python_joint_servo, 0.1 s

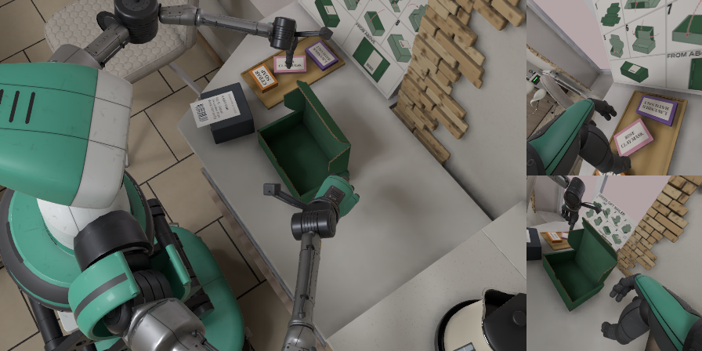R joints 145 67 -140 128 77 -36 42, 476 -159 918, 1 15 -99, 89 44 7, 45, tips 15 17 124, 24 77 125, 6 77 125, -10 40 66, -22 39 60. L joints 91 38 -94 72 49 -84 102, 648 303 801, -1 0 -100, -48 -88 1, 76, tips 15 -1 124, 24 -92 125, 6 -92 125, -10 -40 66, -21 -39 59. Torso joints 197. Base. Camera 186 -527 2041, 16 39 -90, 88 -48 -5
right.servo_j([2.525, 1.164, -2.440, 2.236, 1.350, -0.620, 0.726])
right.gripper.move(0.045)
right.move_thumb(0.015, 0.017, 0.124)
right.move_index(0.024, 0.077, 0.125)
right.move_middle(0.006, 0.077, 0.125)
right.move_ring(-0.010, 0.040, 0.066)
right.move_little(-0.022, 0.039, 0.060)
left.servo_j([1.581, 0.661, -1.640, 1.257, 0.855, -1.475, 1.781])
left.gripper.move(0.076)
left.move_thumb(0.015, -0.001, 0.124)
left.move_index(0.024, -0.092, 0.125)
left.move_middle(0.006, -0.092, 0.125)
left.move_ring(-0.010, -0.040, 0.066)
left.move_little(-0.021, -0.039, 0.059)
torso.move(0.197)
base.move(0.000, 0.000, 0.000)

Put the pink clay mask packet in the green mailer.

right.servo_j([2.524, 1.164, -2.439, 2.235, 1.351, -0.620, 0.725])
right.move_little(-0.021, 0.039, 0.060)
left.servo_j([1.564, 0.647, -1.643, 1.233, 0.847, -1.457, 1.786])
left.gripper.move(0.074)
left.move_thumb(0.015, -0.004, 0.124)
left.move_index(0.024, -0.090, 0.125)
left.move_middle(0.006, -0.091, 0.125)
left.move_ring(-0.010, -0.040, 0.067)
